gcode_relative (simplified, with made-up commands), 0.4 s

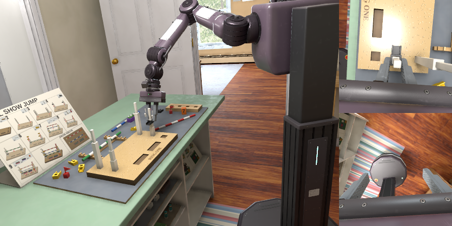R 420 -136 1099, 0 0 -100, 0 -100 0, 110. L 127 602 931, -31 21 -93, 55 83 0, 21. Base. Camera -1061 644 1379, 93 -10 -34, -15 -98 -11

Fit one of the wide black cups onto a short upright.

T2 G91 G1 X-0.7 Y0.5 Z-9.3 A0.0 B0.0 C0.0 S11.4
